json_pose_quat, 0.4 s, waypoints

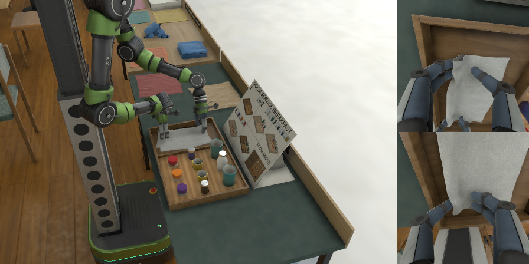R 227 -35 35, 0 -1 -100, 5 -100 1, 28, tips 0 -23 145, 12 22 146, -12 22 146. L 418 -36 36, 0 2 -100, 5 -100 -2, 28, tips 0 23 145, 12 -22 146, -12 -22 147. Base. Camera 105 -1379 1135, 17 76 -63, 98 -22 -1
{"right": {"position": [0.227, -0.035, 0.035], "rotation": [0.007, 1.000, 0.023, -0.001], "gripper": 0.028, "thumb": [0.000, -0.023, 0.145], "index": [0.012, 0.022, 0.146], "middle": [-0.012, 0.022, 0.146]}, "left": {"position": [0.418, -0.036, 0.036], "rotation": [0.008, -1.000, -0.027, 0.000], "gripper": 0.028, "thumb": [0.000, 0.023, 0.145], "index": [0.012, -0.022, 0.146], "middle": [-0.012, -0.022, 0.147]}, "base": [0.000, 0.000, 0.000]}

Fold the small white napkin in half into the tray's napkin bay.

{"right": {"position": [0.226, -0.024, 0.045], "gripper": 0.029, "thumb": [0.000, -0.024, 0.146], "index": [0.012, 0.023, 0.147], "middle": [-0.012, 0.023, 0.147]}, "left": {"position": [0.418, -0.025, 0.046], "rotation": [0.009, -1.000, -0.025, 0.000], "gripper": 0.029, "thumb": [0.000, 0.023, 0.146]}}
